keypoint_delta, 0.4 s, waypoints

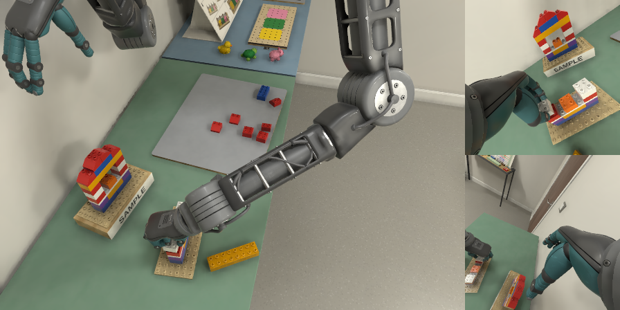R -290 325 466, 0 100 0, -47 0 -88, 96, tips 15 -12 123, 21 106 124, 4 106 125, -13 107 122. L -145 696 330, -1 100 -1, 99 1 -14, 25, tips 13 -26 124, 22 -66 126, 6 -67 125, -10 -43 56. Base. Camera 800, 0 77 64, 100 0 0

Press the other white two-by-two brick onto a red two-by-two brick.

R500500500 L503507499483499507512499503t505460482i498522492m499520492r500500500 B500500500
